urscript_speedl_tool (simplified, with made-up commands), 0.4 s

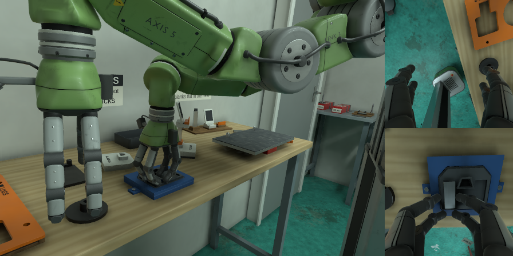R -67 281 598, -2 100 2, 68 0 73, 27, tips 18 -22 146, 18 21 145, -18 13 143, -18 -13 143. L -145 154 310, -1 100 0, -45 0 89, 126, tips 18 74 147, 18 -74 147, -18 -74 147, -18 74 147. Base. Camera 318, 2 24 97, 100 -7 0

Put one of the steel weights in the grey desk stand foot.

right: speedl(in_tool([0.002, 0.000, -0.024, 0.00, 0.00, 0.00]), a=5)
right: rq_move(171)
right: set_thumb([0.000, 0.000, 0.000])
right: set_index([0.000, 0.012, 0.000])
right: set_middle([0.000, 0.011, 0.004])
right: set_ring([0.000, -0.009, 0.002])
left: speedl(in_tool([0.000, 0.000, 0.000, 0.00, 0.00, 0.00]), a=5)
left: rq_move(0)
left: set_thumb([0.000, 0.000, 0.000])
left: set_index([0.000, 0.000, 0.000])
left: set_middle([0.000, 0.000, 0.000])
left: set_ring([0.000, 0.000, 0.000])
set_base([0.000, 0.000, 0.000])
